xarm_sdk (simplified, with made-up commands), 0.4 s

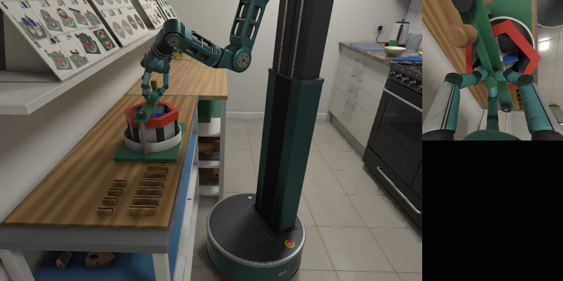R 487 -37 207, 23 -8 -97, -28 95 -14, 20, tips 0 -20 151, 11 7 150, -19 11 151. Base. Camera 670 926 527, -35 -81 -47, -92 40 0
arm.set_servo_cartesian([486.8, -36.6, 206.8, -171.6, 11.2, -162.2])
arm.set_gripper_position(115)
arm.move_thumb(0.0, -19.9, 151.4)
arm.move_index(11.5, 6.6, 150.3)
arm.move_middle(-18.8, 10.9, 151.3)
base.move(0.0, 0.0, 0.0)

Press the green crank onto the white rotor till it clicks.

arm.set_servo_cartesian([487.7, -36.6, 212.6, -171.8, 10.7, -162.3])
arm.set_gripper_position(29)
arm.move_thumb(0.0, 5.4, 138.1)
arm.move_index(-16.2, -9.2, 128.8)
arm.move_middle(11.3, -6.2, 130.5)
